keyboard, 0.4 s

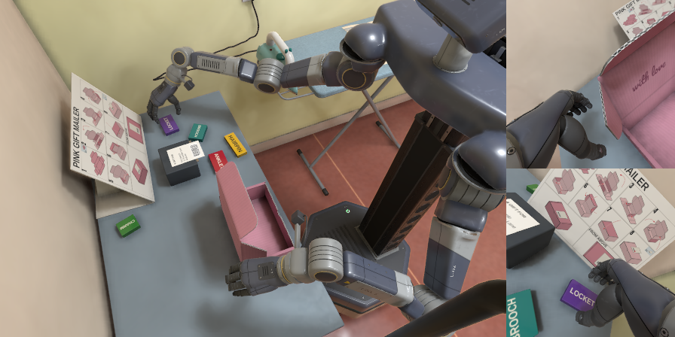R -353 888 887, -1 100 -2, -87 -2 -49, 67, tips 15 6 125, 21 88 126, 4 88 125, -12 88 122, -28 90 109. L -32 811 258, -20 97 15, 98 18 13, 75, tips 14 -2 125, 21 -92 125, 4 -92 125, -13 -92 122, -27 -90 109. Base. Camera 954, -3 81 58, 100 3 0

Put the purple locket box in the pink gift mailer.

R> a4 f8 w1 l1
